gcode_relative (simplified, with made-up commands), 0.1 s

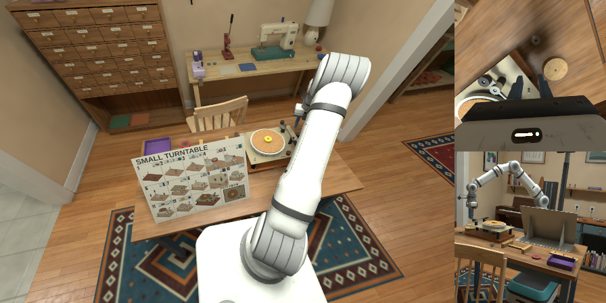R 575 -361 932, 1 -1 -100, -46 -89 0, 30. Base. Head -11 51. Camera -2 136 1546, 61 -11 -78, -18 -98 0

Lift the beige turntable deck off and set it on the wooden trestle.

G91 G1 X-13.7 Y13.7 Z9.5 A0.0 B0.1 C5.9 S30.1
